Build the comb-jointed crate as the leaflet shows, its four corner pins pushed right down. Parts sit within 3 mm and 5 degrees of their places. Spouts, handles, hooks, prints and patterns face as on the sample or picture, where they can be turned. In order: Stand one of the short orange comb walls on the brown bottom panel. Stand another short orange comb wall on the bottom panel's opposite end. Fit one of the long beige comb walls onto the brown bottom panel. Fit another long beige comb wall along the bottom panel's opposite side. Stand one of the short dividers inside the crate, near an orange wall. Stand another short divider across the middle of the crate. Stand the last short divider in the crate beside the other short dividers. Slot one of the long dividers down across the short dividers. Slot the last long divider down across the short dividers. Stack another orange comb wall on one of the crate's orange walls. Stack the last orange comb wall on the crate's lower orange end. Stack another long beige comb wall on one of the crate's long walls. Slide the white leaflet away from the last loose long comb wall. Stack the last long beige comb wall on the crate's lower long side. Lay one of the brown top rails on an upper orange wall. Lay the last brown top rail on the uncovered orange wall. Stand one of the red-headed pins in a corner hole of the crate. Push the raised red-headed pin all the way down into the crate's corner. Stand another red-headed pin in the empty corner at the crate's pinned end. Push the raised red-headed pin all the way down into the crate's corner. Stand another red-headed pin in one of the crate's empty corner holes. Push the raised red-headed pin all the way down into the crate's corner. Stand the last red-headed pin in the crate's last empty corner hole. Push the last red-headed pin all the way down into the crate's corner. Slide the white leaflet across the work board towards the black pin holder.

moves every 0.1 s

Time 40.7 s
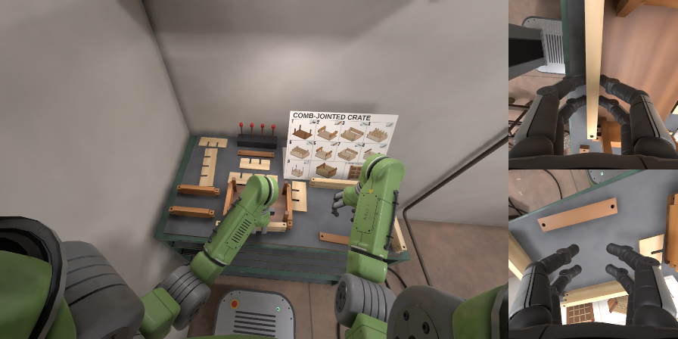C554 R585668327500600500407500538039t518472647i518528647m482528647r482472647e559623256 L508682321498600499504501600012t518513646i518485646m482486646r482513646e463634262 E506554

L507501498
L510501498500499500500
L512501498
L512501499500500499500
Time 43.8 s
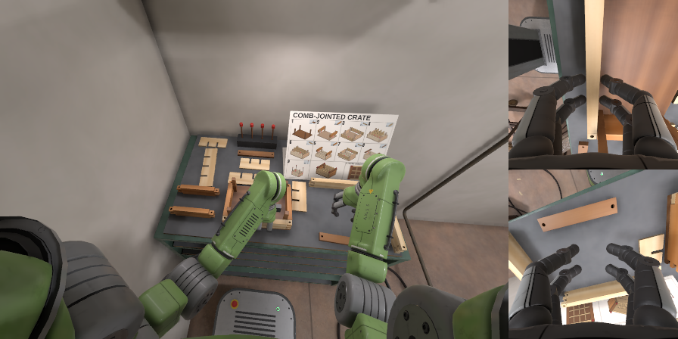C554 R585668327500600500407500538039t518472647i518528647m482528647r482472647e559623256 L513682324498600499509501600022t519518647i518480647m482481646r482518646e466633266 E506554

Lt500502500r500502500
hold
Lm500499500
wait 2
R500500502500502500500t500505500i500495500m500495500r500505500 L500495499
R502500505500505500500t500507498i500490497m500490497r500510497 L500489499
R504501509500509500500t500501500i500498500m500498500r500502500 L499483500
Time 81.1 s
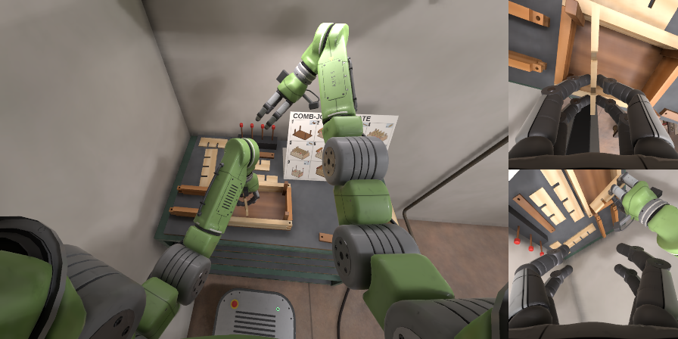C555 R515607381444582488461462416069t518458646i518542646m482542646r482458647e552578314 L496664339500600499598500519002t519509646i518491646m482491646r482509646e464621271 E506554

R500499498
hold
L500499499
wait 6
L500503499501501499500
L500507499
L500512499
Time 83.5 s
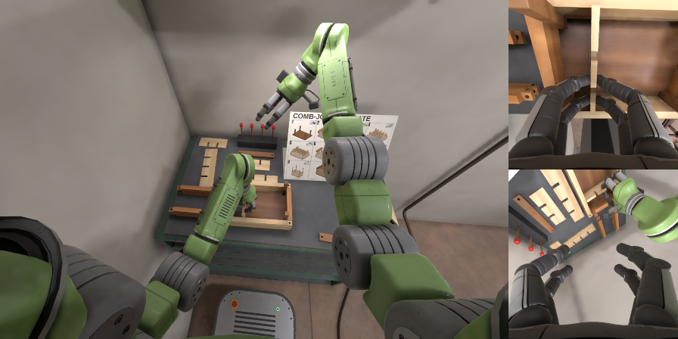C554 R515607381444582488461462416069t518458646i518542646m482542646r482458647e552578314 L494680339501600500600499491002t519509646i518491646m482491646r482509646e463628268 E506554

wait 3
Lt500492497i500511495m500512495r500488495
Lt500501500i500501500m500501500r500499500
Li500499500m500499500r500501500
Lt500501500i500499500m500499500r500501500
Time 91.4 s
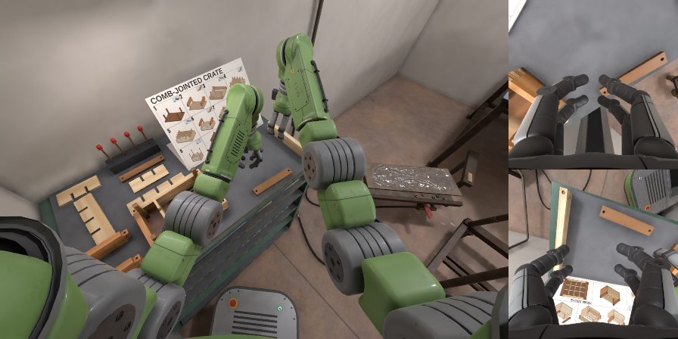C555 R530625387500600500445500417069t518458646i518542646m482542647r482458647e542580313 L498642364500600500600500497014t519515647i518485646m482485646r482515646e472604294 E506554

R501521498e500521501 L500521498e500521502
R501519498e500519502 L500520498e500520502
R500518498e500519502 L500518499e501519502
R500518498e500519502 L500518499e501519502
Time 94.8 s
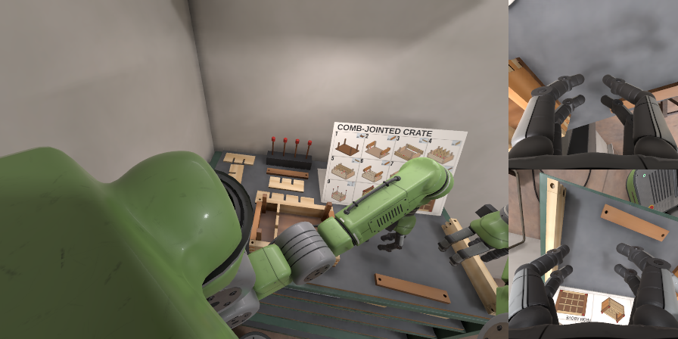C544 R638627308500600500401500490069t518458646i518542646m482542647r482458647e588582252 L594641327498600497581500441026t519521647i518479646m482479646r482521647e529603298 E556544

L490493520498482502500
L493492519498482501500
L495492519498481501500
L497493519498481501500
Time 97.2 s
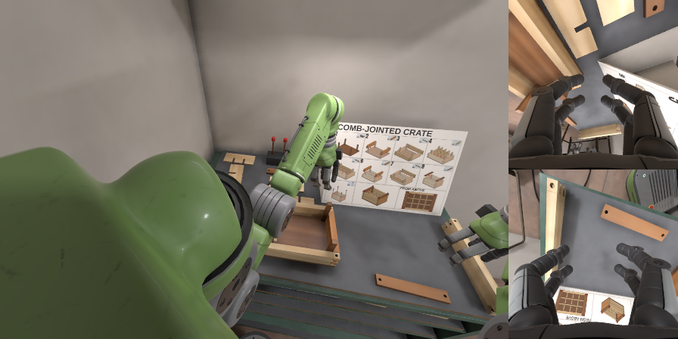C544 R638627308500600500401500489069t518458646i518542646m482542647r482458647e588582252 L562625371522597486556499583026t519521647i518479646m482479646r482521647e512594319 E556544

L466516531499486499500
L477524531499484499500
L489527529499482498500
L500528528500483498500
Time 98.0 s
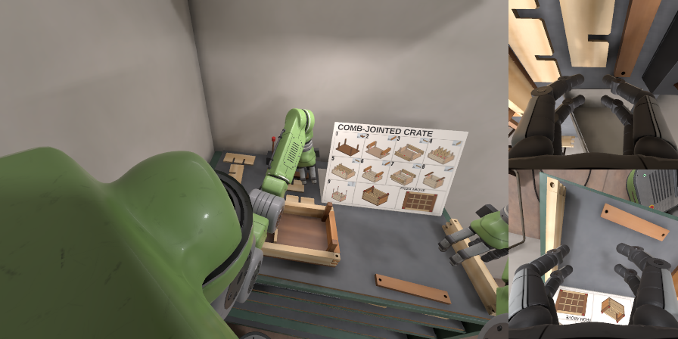C544 R638627308500600500401500490069t518458646i518542646m482542647r482458647e588582251 L560644392530595493519501598026t519521647i518479646m482479646r482521647e509612330 E556544

L507500490
L503499490
hold
hold
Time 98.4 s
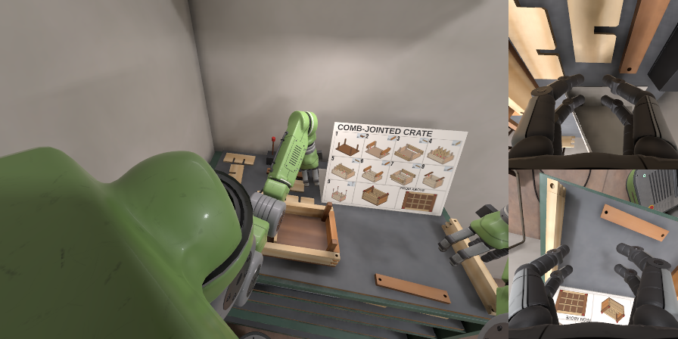C544 R638627308500600500401500490069t518458646i518542646m482542647r482458647e588582252 L561644389530595494519500598026t519521647i518479646m482479646r482521647e510613329 E556544

L500499499
hold
hold
L500498498
L501498498
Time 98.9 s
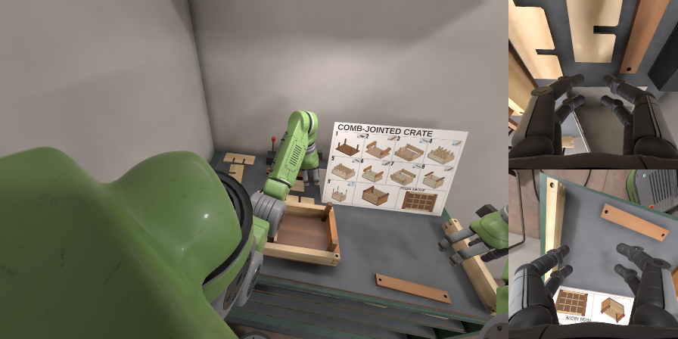C544 R638627308500600500401500489069t518458646i518542646m482542647r482458647e588582252 L561644389530595494519500598026t519521647i518479646m482479646r482521647e510613329 E556544

L501498498
hold
hold
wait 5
L499503498
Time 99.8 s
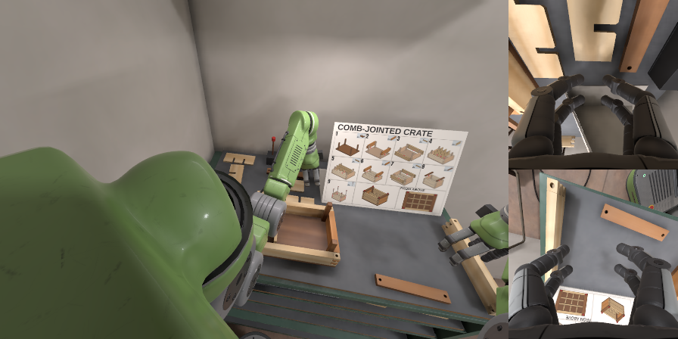C544 R638627308500600500401500490069t518458646i518542646m482542647r482458647e588582252 L562644389530595494519500598026t519521647i518479646m482479646r482521647e510613329 E556544

L499509498
L499514498
L500515497500499499500
L500513498
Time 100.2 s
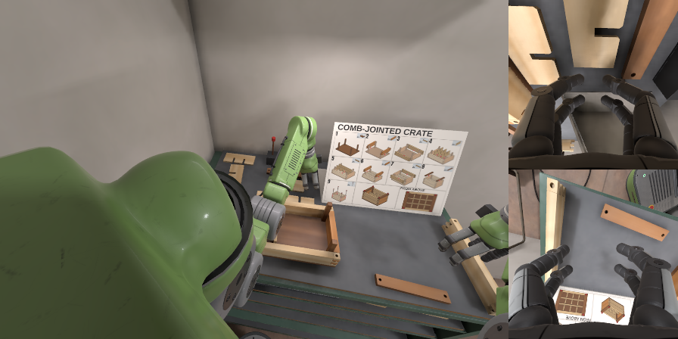C544 R638627308500600500401500490069t518458646i518542646m482542647r482458647e588582252 L561649389530595494519500598026t519521647i518479646m482479646r482521647e510616327 E556544

L499509498500500500500
L494503500
L489500500
L484499501
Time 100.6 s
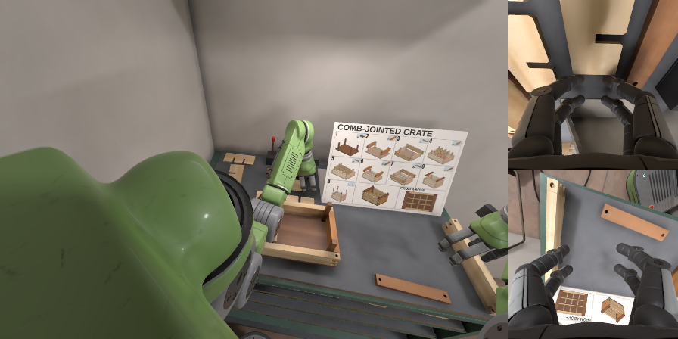C544 R638627308500600500401500490069t518458646i518542646m482542647r482458647e588582252 L559652389530595494519500598026t518521647i518479646m482479646r482521647e508618327 E556544

L481499502
L479499502
L480499502
L480499502
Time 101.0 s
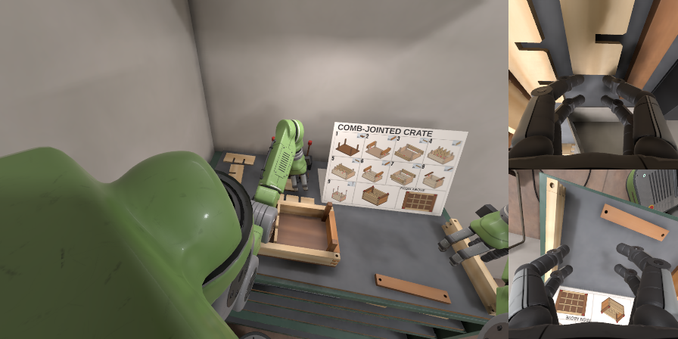C544 R638627308500600500401500489069t518458646i518542646m482542647r482458647e588582252 L551652391530595494519500598026t518521647i518479646m482479646r482521647e505618327 E556544

L481499502
L480499503
L480499502
L480499502
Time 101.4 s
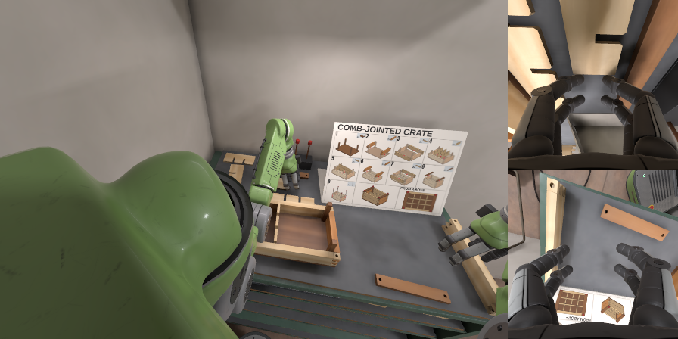C544 R638627308500600500401500490069t518458646i518542646m482542647r482458647e588582252 L544652392530595494519500598026t518521647i518479646m482479646r482521647e501618326 E556544

L480499502
L482499502
L486498501
L492494500
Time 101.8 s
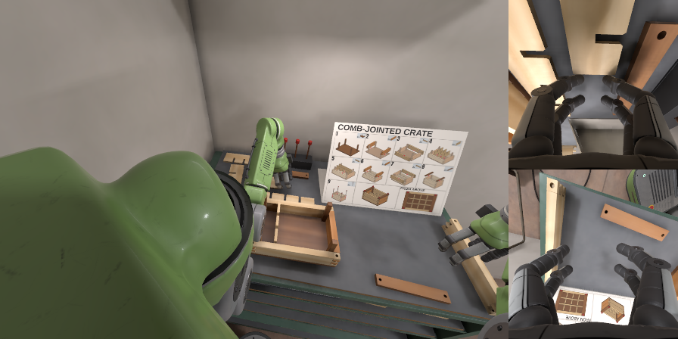C544 R638627308500600500401500490069t518458646i518542646m482542647r482458647e588582252 L536652394531595494519500598026t518521647i518479646m482479646r482521647e498617327 E556544

L497490499
L500487499
L500487499
hold
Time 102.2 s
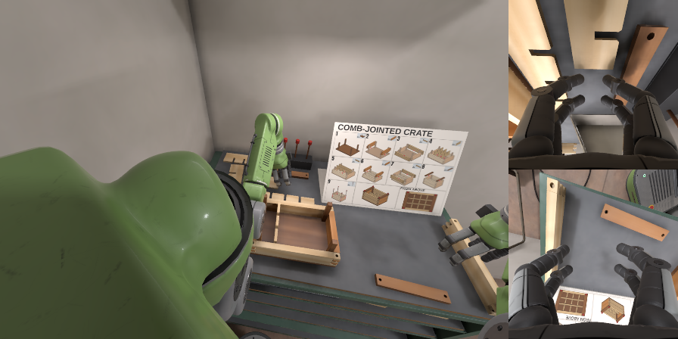C544 R638627308500600500401500490069t518458646i518542646m482542647r482458647e588582252 L535648394530595494519500598026t518521647i518479646m482479646r482521647e498615327 E556544

L500497498
hold
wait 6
L495495500500500501500t500502500i500498500m500498500r500503500
L490492501501500503500t500508500i500492500m500492500r500508500
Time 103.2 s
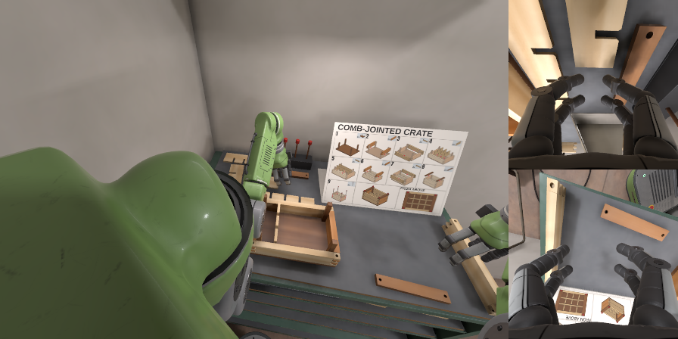C544 R638627308500600500401500490069t518458646i518542646m482542647r482458647e588582252 L535647394530595494519500598027t518521647i518478646m482479646r482521647e498614327 E556544

L480491502501500506500t500513500i500487500m500487500r500513500
L469494503502500509500t500516500i500484500m500483500r500516500
L460497506502500511500t500515500i500484500m500484500r500516500
L455500507502500513500t500510500
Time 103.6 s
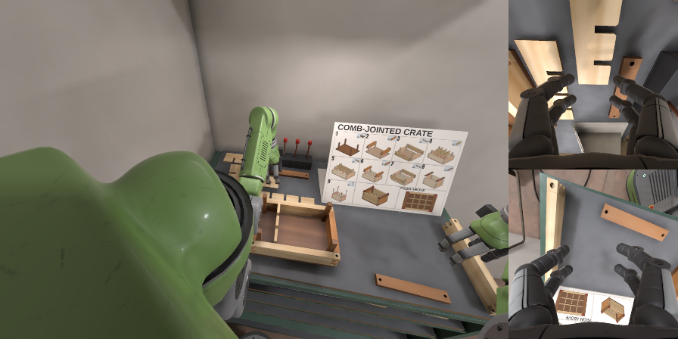C544 R638627308500600500401500489069t518458646i518542646m482542647r482458647e588582252 L522645396519598496519500598061t518539647i518462647m482462647r482538647e496609327 E556544

L457500507502500513500m500494500
L463501505502500512500
L474500503502500509500
L483500501502500506500
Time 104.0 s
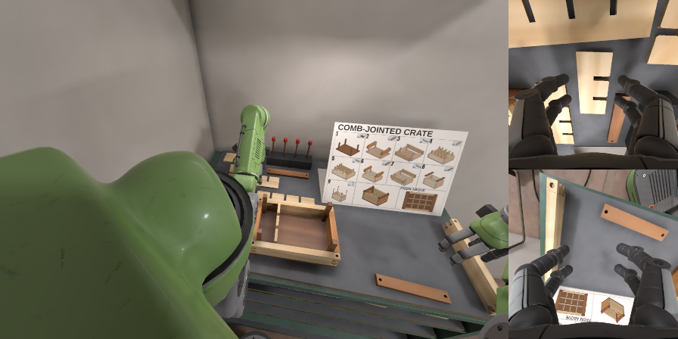C544 R638627308500600500401500489069t518458646i518542646m482542647r482458647e589582252 L507645399503600499519501598071t518544647i518456647m482457647r482543647e493607327 E556544

L491499500
hold
hold
hold
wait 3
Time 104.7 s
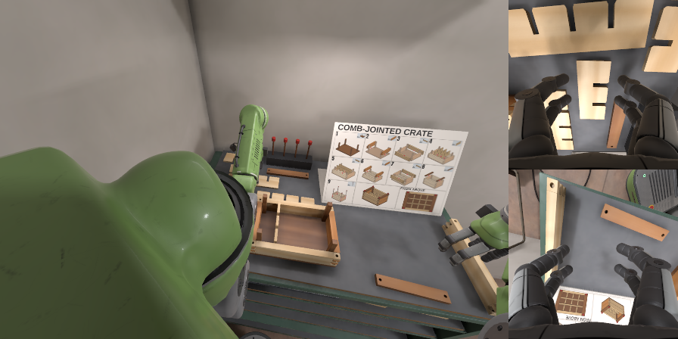C544 R638627308500600500401500489069t518458646i518542646m482542647r482458647e589582252 L504646400500600500519500598071t518544647i518456647m482456647r482543647e493607327 E556544

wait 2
L500504498
L500509498
L500514498e501506500
L500515499e501506498
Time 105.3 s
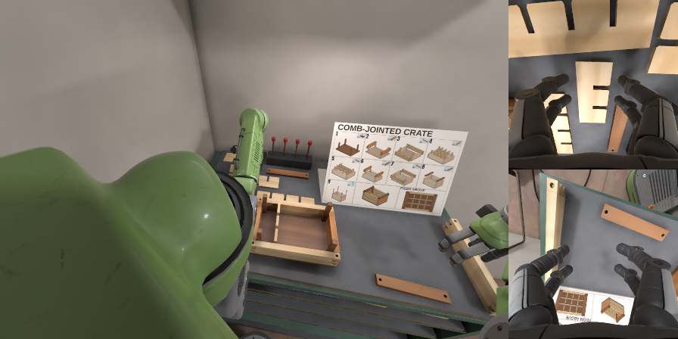C544 R638627308500600500401500490069t518458646i518542646m482542647r482458647e589582252 L504650400500600500519500598071t518544647i518456647m482456647r482543647e493609326 E556544

L500513499
L499509498
L500504498
hold
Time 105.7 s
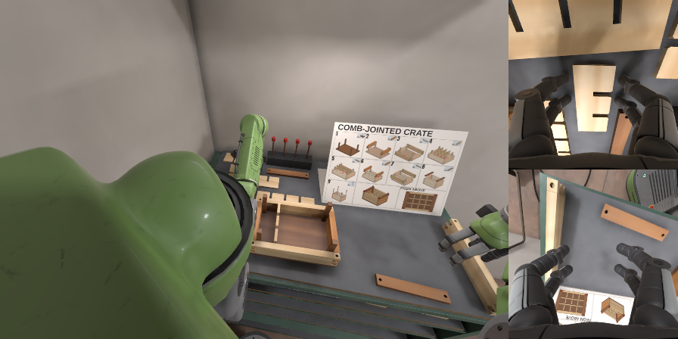C544 R638627308500600500401500489069t518458646i518542646m482542647r482458647e589582252 L504654400500600500519500598071t518544647i518456647m482456647r482543647e493611326 E556544

hold
Lt500495500i500505500m500505500r500495500
hold
Lt500495500i500505500m500505500
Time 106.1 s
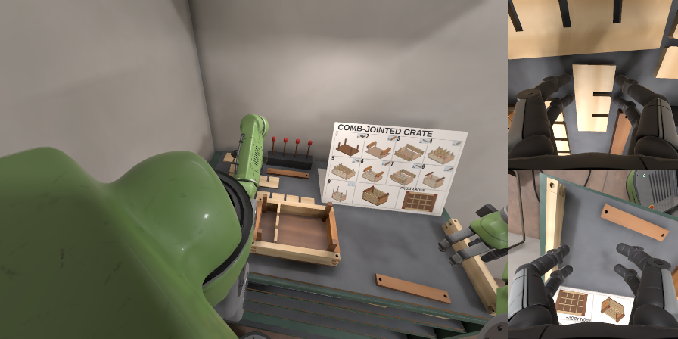C544 R638627308500600500401500490069t518458646i518542646m482542647r482458647e589582252 L505654400500600500519500598064t518539647i518459646m482460647r482541647e493611326 E556544

Lt500495500i500505500m500505500r500495500
Lt500495500i500505500m500505500r500495500
Lt500495500i500505500m500505500r500495500
L499500499t500500499i500505500m500505500r500495500
Li500499500m500499500r500495500
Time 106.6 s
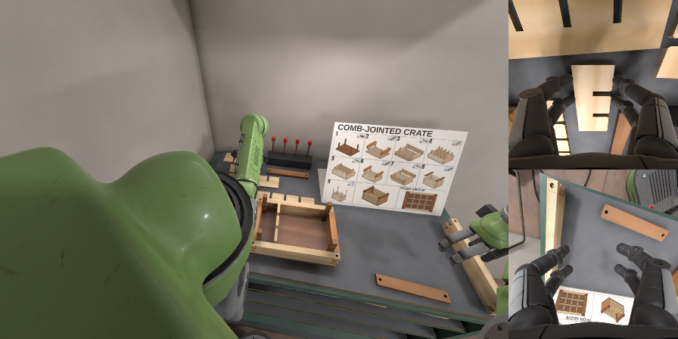C544 R638627308500600500401500490069t518458646i518542646m482542647r482458647e589582252 L505654400500600500519500598057t518536647i518462647m482463647r482538647e493611326 E556544

Li500499500m500499500r500499500
Lt500489499i500514498m500514498r500486498
Lt500479496i500529493m500529493r500472493
Lt500473492i500539487m500539487r500462487
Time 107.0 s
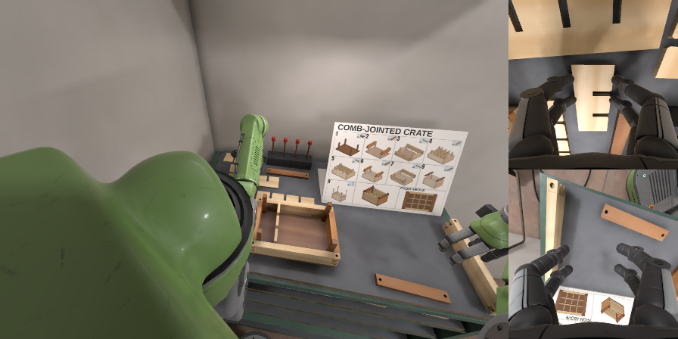C544 R638627308500600500401500489069t518458646i518542646m482542647r482458647e589582252 L504654400500600500519500598053t518534646i518464646m482465647r482535646e493611326 E556544

hold
Lt500478493i500534488m500535487r500467488
Lt500477493m500535487r500465487
hold
hold
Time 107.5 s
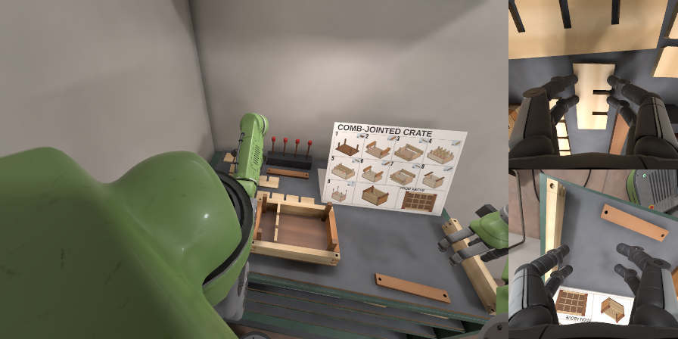C544 R638627309500600500401500489069t518458646i518542646m482542647r482458647e589582252 L504653400500600500519499598042t518527645i518470646m482470646r482530646e493610327 E556544

R497499497501500501500t500503500i500497500m500497500r500503500 L500498498
R493498494503500503500t500509500i500491500m500492500r500508500 L502490496500501501500
R489498490505499506500t500512500i500488500m500488500r500512500 L510477492503504501500
R485497485507499508500t500512500i500488500m500488500r500512500 L519466486506508501500
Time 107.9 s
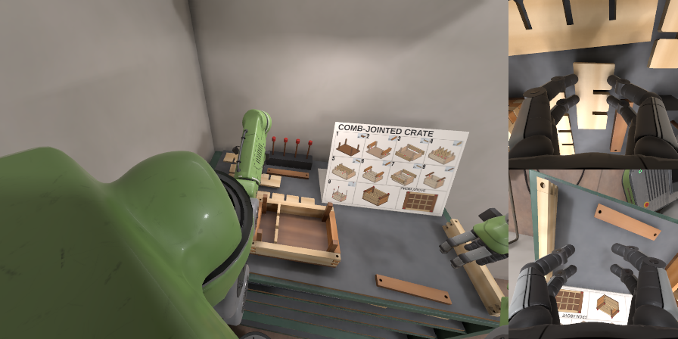C544 R635626306494600505401495489050t518468646i518533647m482534647r482466647e588584248 L507647398499600503523497597042t518528646i518470646m482470646r482530646e494608324 E556544

R480497480509499510500t500512500i500488500m500488500r500512500 L529463479508511502500
R477497478510498512500t500511500i500488500m500488500r500512500 L536464475510514502500
R475497479511498514500t500503500i500495499m500495499r500506499e493507474 L540467473511516501500e507498486
R475497479511498514500t500511497i500484495m500483495r500517495e493507473 L540470473511516501500e510501477
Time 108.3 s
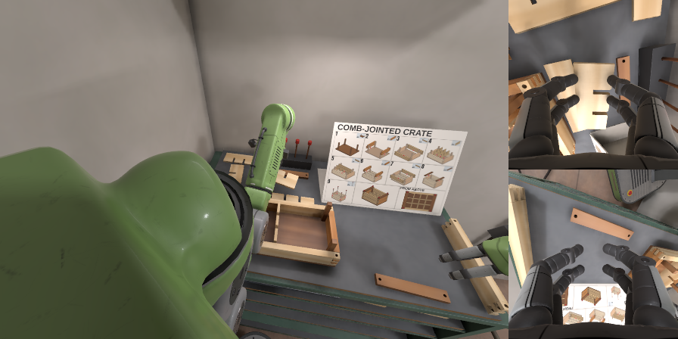C544 R625625299477595520403480485027t518478646i518522646m482522646r482478646e585588239 L522632389499598518542484589042t518528646i518470646m482470646r482530646e498607315 E556544

R475498480511498514500t500503500i500497500m500497500r500503500e492508474 L539471473511516500500e509503478
R475498481510498514500t500506498i500491498m500491498r500509498 L538470472511516499500e509504479
R478498482509498512500t500497501i500504502m500504502r500496502 L537471471511516498500e508504481
R482498485508499510500 L537471471511515498500
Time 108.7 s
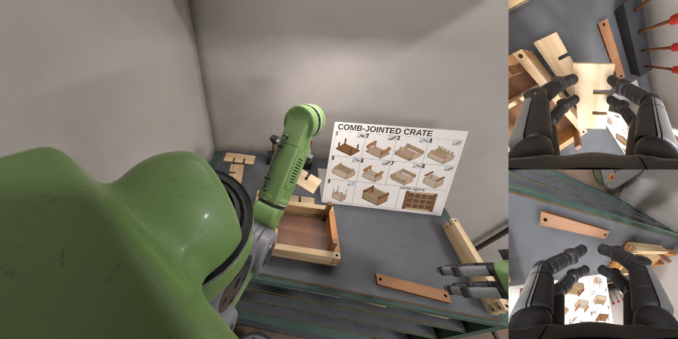C544 R616624292462587531408468479015t518484645i518514645m482514645r482486645e580592228 L537621379505594533559471575042t518527646i518470646m482470646r482530646e501607305 E556544

R487499488505499508500t500497502 L536474470511516497500
R491499492503499505500i500502501m500502501 L535479470511516496500
L534489469510516496500
L533497469510516495500
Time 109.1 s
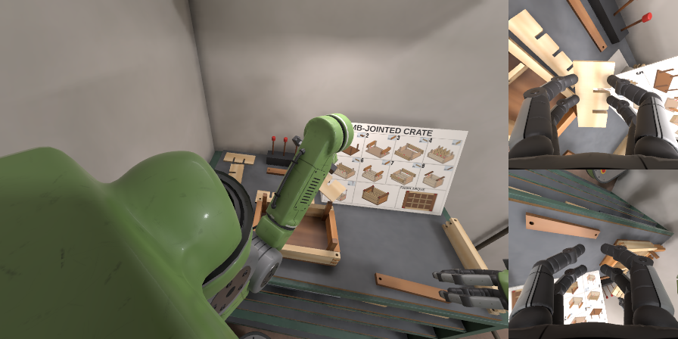C544 R612623290456582536411462476022t518481647i518519646m482519647r482482646e579593225 L554612365520586546574456551042t518527646i518470646m482470646r482530646e503611298 E556544

R499500500500500501500 L532503468510516494500
L531506467510516494500
L530508465509516493500
L529510464509516493500
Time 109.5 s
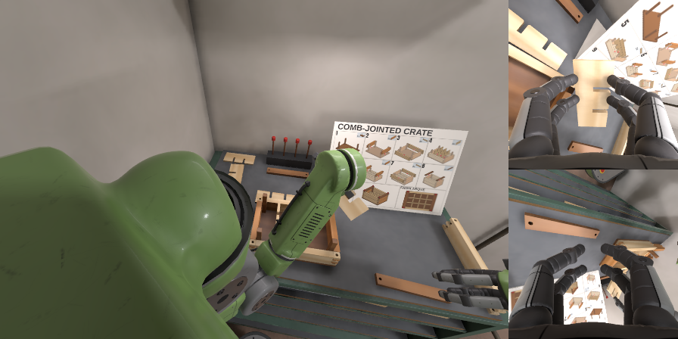C544 R611623290455582535411461476022t518481647i518519647m482519647r482481646e579593225 L568615351539576551578443525042t518527646i518470646m482470646r482530646e501622291 E556544

L528510464509516492500
R499499499 L528510464508516491500
L527511464507516491500
L526512463507516491500
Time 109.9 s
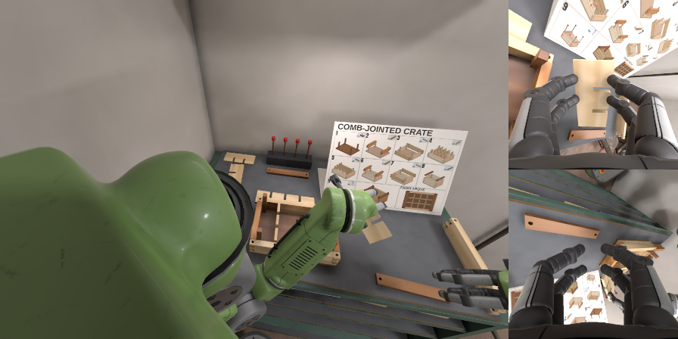C544 R611623290455582535411461476022t518481647i518519647m482519647r482481646e579593225 L581619336559564548573432500042t518527646i518470646m482470646r482530646e495632284 E556544

L526511462507516490500
L526511462506516490500
L525511462505517490500
L524511462505517489500
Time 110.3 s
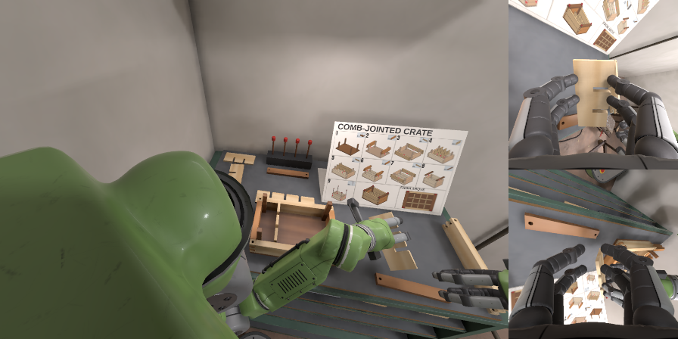C544 R611623290455582535411461476022t518481647i518519647m482519647r482481646e579593225 L591623322576553539563425480042t518527646i518470646m482470646r482530646e486639280 E556544

L522510465504515489500
L519509469503513491500
L514507478502509493500
L509504486501506495500
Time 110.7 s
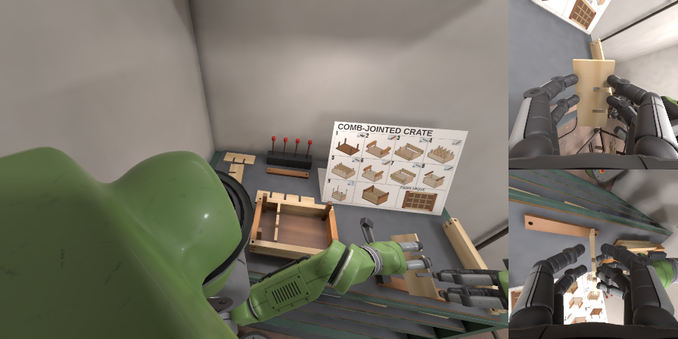C544 R612623290455582536411461476022t518481647i518519647m482519647r482481646e579593225 L600626307588539526546418466042t518527646i518470646m482470646r482530646e480642279 E556544

L504502493
hold
hold
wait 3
R500500500 L499500501501501500500
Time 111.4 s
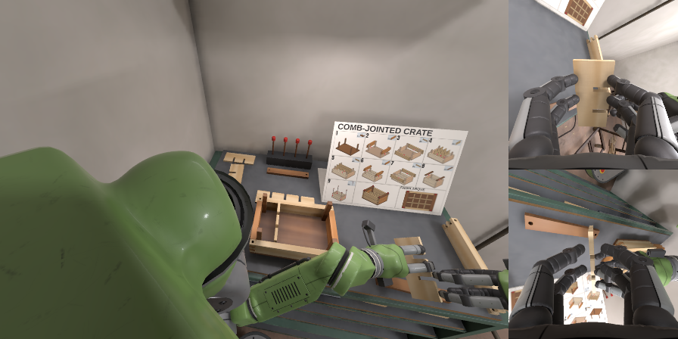C544 R612623290455582536411461476022t518481647i518519647m482519647r482481646e579593225 L601627306589538524545418465042t518527646i518470646m482470646r482530646e480642279 E556544

L499500502
L498500501500500500500
hold
hold
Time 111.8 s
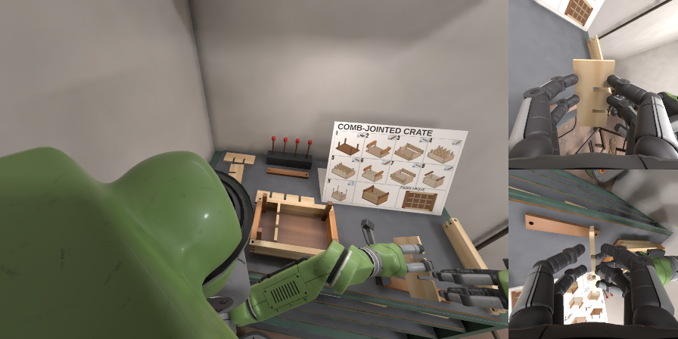C544 R612623290455582536411461476022t518481647i518519647m482519647r482481646e579593225 L601627307589538524545418465042t518527646i518470646m482470646r482530646e479642279 E556544

hold
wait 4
R497502503501499499500
R495505506
R493508508500499499500
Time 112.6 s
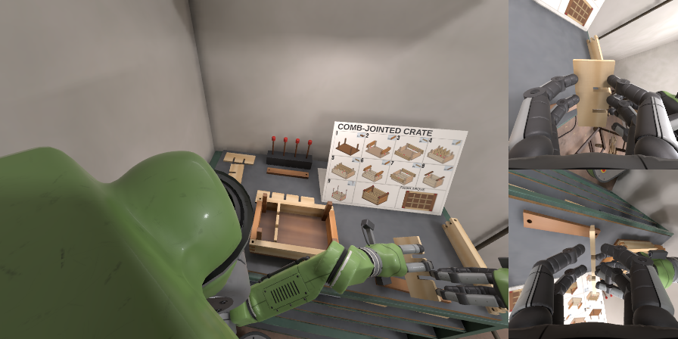C544 R611624291455582536411462475022t518481647i518519647m482519647r482481646e579595225 L601627307589538524545418465042t518527646i518470646m482470646r482530646e479642279 E556544

R493509507
R494509505
R494508503
hold
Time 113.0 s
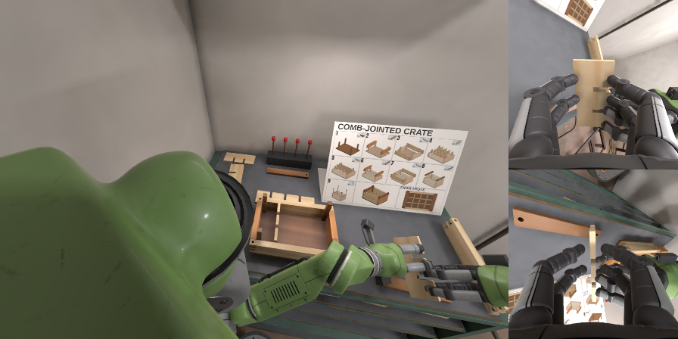C544 R609628294456582535411463475022t518481647i518519647m482519647r482481646e578599226 L601627307589538524545418465042t518527646i518470646m482470646r482530646e479642278 E556544

R498501500
hold
hold
Rt500506500i500495500m500495500r500504500
hold
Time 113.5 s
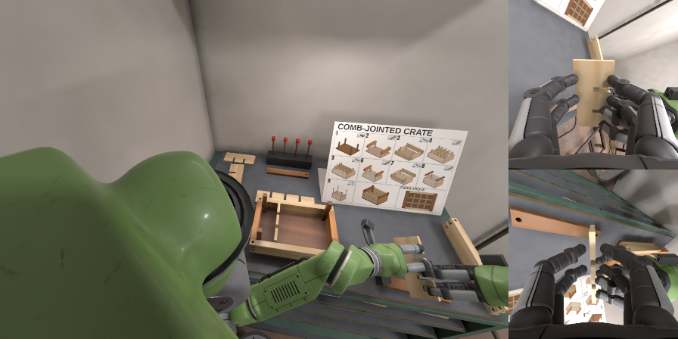C544 R608629294456582535411463475017t518484647i518517647m482517647r482483646e578599226 L601627307589538524545418465042t518527646i518470646m482470646r482530646e479642278 E556544

Rt500506500i500495500m500495500r500505500
Rt500506500i500495500m500494500r500505500
Rt500506500i500495500m500494500r500505500
Rt500501500i500495500m500494500r500505500
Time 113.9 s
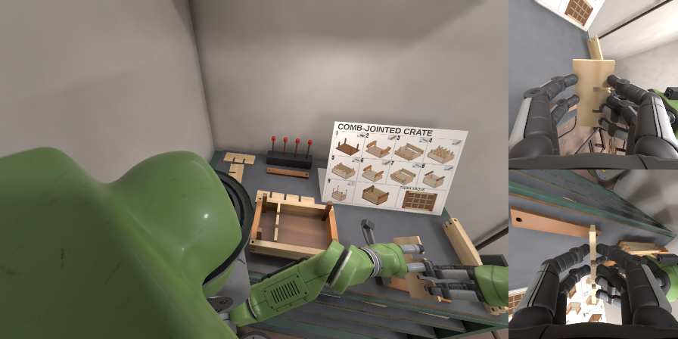C544 R608629294456582535411463475006t518490647i518511647m482512647r482489647e578599226 L601627307589538524545418465042t518527646i518470646m482470646r482530646e480642279 E556544

Ri500495500m500494499r500505500
Ri500500499m500493499r500501500
Rt500506498i500495498m500494498r500506498
Rt500513495i500486494m500486494r500515493
Rt500518492i500478489m500479488r500523488
Rt500517491i500477488m500477487r500523487
hold
Rr500522488
Rt500516492
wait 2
Lt500481493i500531489m500532488r500469489
Lt500494498i500515496m500515496r500485496
Lt500509501i500496500m500496500r500504500
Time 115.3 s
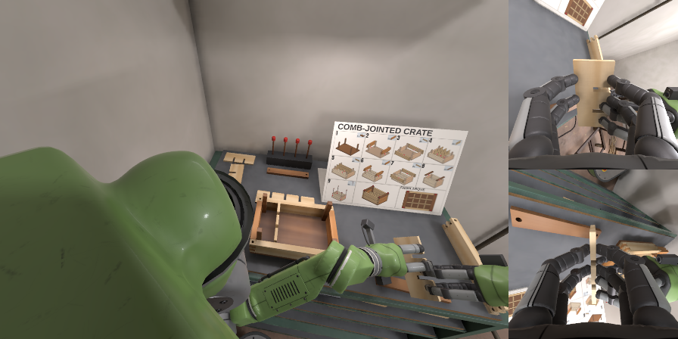C544 R608629294456582535411463475002t518491646i518509646m482509647r482491646e578599227 L601627307589538524545418465042t518528646i518470646m482470646r482530646e479642279 E556544

Lt500514500i500488500m500488500r500512500
Lt500516500i500486500m500486500r500513500
Lt500508500i500490500m500490500r500513500
Li500497500m500497500r500509500
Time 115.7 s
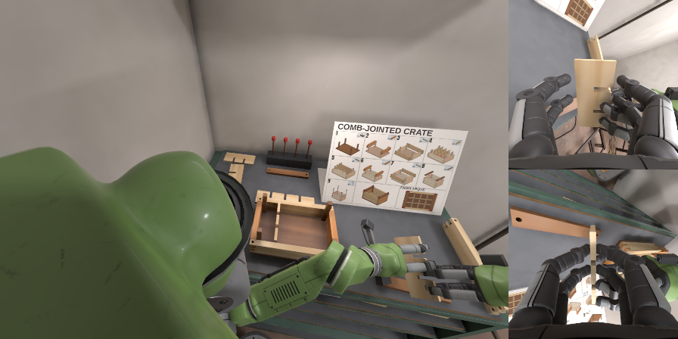C544 R608629294456582535411463475002t518491646i518509646m482509647r482491646e578599226 L601627307589538524545418465066t518542646i518459646m482459647r482540646e479642279 E556544

Lr500506500
Lt500499500
Lr500502500
Lr500501500
Lr500499500
hold
Lr500499500
Lr500499500
L498499500r500499500
L496497500r500498500
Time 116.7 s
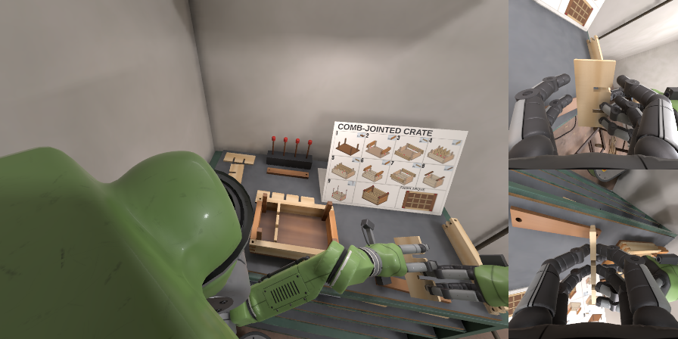C544 R608629294456582535411463475002t518491646i518509646m482509647r482491646e578599226 L601627307589538524545418465068t518542646i518458646m482458647r482544647e479642278 E556544

L492495500
L488493500
L487492501
L486492501
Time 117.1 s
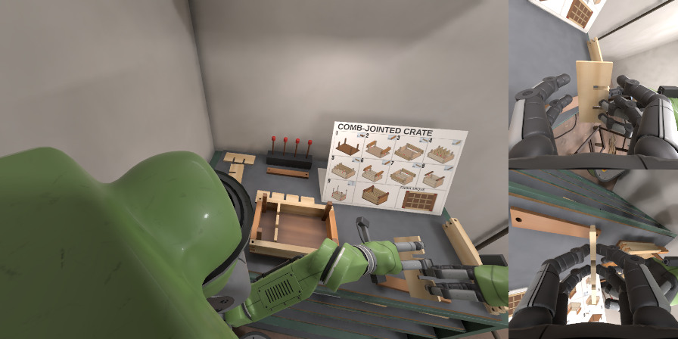C544 R608629294456582535411463475002t518491646i518509646m482509647r482491646e578599227 L597624307589538524545418465068t518542646i518458646m482458647r482543647e477641278 E556544

L488492504500499501500
L490493508500499502500
R497499502 L489493516499498504500
R493497506500502499500 L484490526498496506500
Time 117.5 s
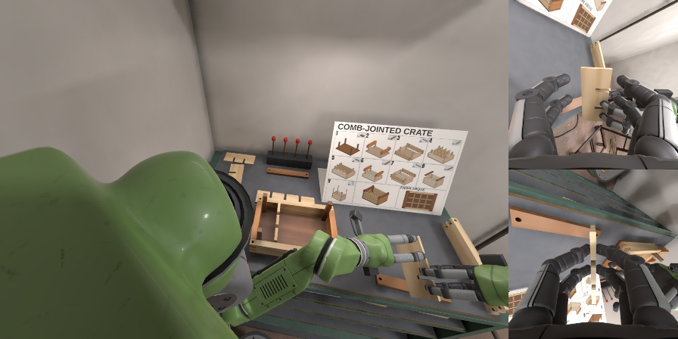C544 R608629294456582535411463475002t518491646i518509646m482509647r482491646e578600227 L592622311588541525548419466068t518542646i518458646m482458647r482543647e477640277 E556544

R486493513498504497500 L479487536497494508500
R477488521496505495500 L474487542497494510500
R469484528495507494500 L471488546497493511500
R463482533495509494500e491500510 L470489547496493511500e529492521
